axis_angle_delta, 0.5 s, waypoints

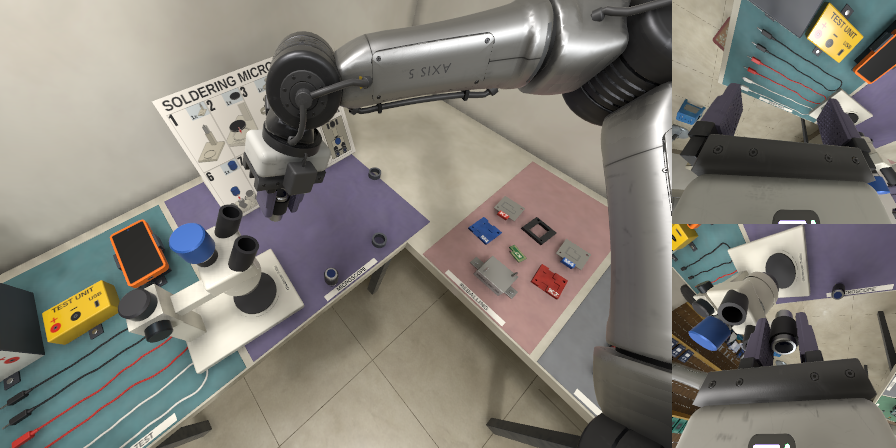R 471 -48 263, -4 36 -93, 8 -93 -36, 30. L 460 459 254, 0 0 -100, 56 -83 0, 94. Base. Camera 222 -29 576, 48 -22 -85, -42 -91 0

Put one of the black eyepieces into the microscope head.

right position: 1.4 4.1 3.9; rotation: 0.97 0.05 0.24 8.7; gripper: 0.0
left position: 0.0 0.0 0.0; rotation: -0.63 0.51 -0.59 0.2
